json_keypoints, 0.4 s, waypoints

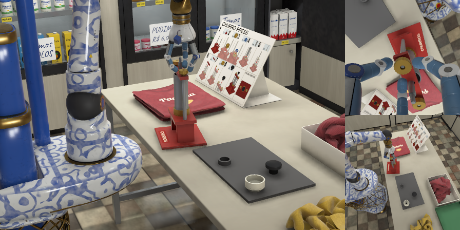R 423 106 286, 1 0 -100, -47 88 -1, 37, tips 0 -27 146, 24 13 147, -23 13 147. Camera -276 -1585 851, 33 87 -37, 93 -37 -4
{"arm": {"points": [421.8, 106.7, 405.6, 436.6, 81.0, 285.8, 409.5, 131.7, 285.4], "thumb": [0.0, -26.8, 146.2], "index": [23.6, 13.1, 146.5], "middle": [-23.0, 13.1, 146.6]}}

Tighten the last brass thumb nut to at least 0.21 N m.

{"arm": {"points": [422.1, 107.2, 405.5, 450.5, 98.2, 285.8, 395.8, 114.9, 285.3], "thumb": [0.0, -26.3, 146.2], "index": [22.8, 13.3, 146.4], "middle": [-22.2, 12.6, 146.6]}}
